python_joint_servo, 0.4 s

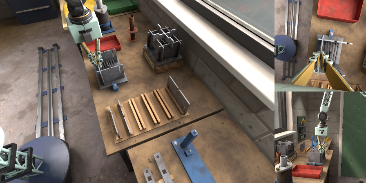R joints -15 46 119 0 14 -75, 677 172 910, 1 0 -100, 100 -1 1, 4. Torso joints 244. Camera 679 -438 1429, 19 55 -81, 93 -37 -3
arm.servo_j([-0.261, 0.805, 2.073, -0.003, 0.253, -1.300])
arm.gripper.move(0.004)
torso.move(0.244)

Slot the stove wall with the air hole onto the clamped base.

arm.servo_j([-0.261, 0.795, 2.074, -0.003, 0.260, -1.301])
arm.gripper.move(0.022)
